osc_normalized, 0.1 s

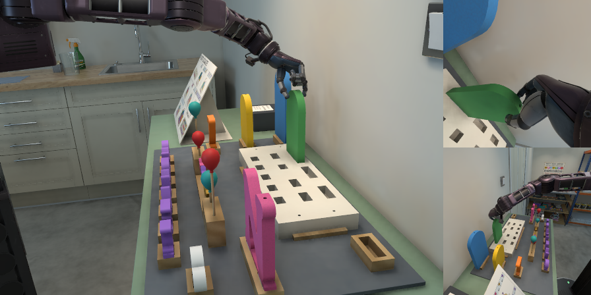R 646 -338 227, -18 -47 -87, 91 -42 4, 21, tips 12 16 104, 13 63 106, 6 36 61, -9 35 52, -18 33 48. Base. Camera -62 -1059 463, 51 79 -36, 83 -56 -6

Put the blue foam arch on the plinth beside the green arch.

[0.008, 0.007, 0.094, 0.017, -0.012, 0.000, 0.45, 0.000, 0.000, 0.000, 0.000, 0.000, 0.000, 0.000, 0.000, 0.000, 0.000, 0.000, 0.000, 0.000, 0.000, 0.000, 0.000, 0.000, 0.000]
